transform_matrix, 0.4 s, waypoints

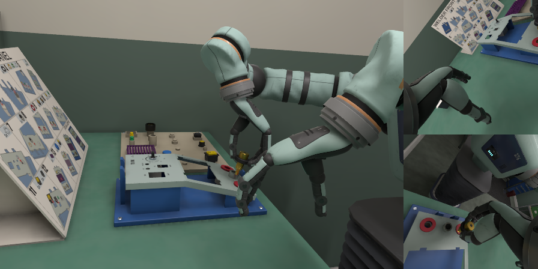R 495 -80 86, 25 1 -97, -88 42 -23, 23, tips 13 22 104, 20 57 105, 6 58 105. L 503 133 103, 0 0 -100, -99 15 0, 81, tips 13 10 103, 17 -88 105, 3 -88 105. Base. Camera 661 447 294, -15 -94 -29, -99 13 7
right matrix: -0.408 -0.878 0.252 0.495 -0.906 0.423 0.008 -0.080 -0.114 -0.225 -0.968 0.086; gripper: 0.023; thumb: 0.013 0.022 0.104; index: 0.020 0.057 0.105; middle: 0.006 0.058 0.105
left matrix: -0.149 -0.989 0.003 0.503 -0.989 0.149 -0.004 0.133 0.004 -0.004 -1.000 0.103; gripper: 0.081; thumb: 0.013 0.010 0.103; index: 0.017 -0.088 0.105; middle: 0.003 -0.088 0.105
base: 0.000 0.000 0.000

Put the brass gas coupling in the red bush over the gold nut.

right matrix: -0.322 -0.911 0.257 0.486 -0.940 0.340 0.027 -0.064 -0.112 -0.233 -0.966 0.078; gripper: 0.008; thumb: 0.014 0.040 0.099; index: 0.019 0.049 0.103; middle: 0.005 0.049 0.102
left matrix: -0.142 -0.990 0.002 0.503 -0.990 0.142 0.000 0.133 0.000 -0.002 -1.000 0.103
